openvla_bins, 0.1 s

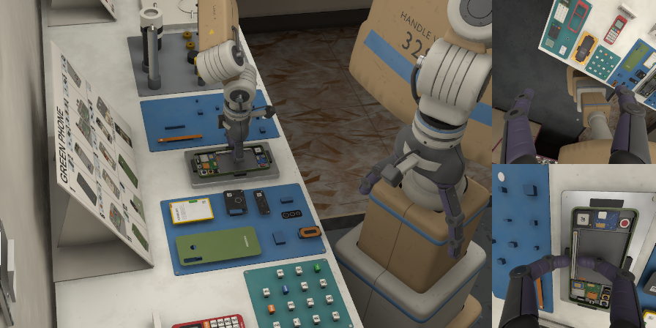R -30 -30 1588, -8 56 82, 24 81 -53, 9, tips 0 -13 129, 0 12 131. L 218 70 927, -6 72 69, -69 -53 49, 126, tips 0 75 146, 0 -74 147. Base. Camera 1096, 6 -72 -69

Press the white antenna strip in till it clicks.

128 127 127 128 128 128 19 128 128 128 128 128 128 128 128 128 128 128 128 255 128 128 128 128 128 128 128 128 128
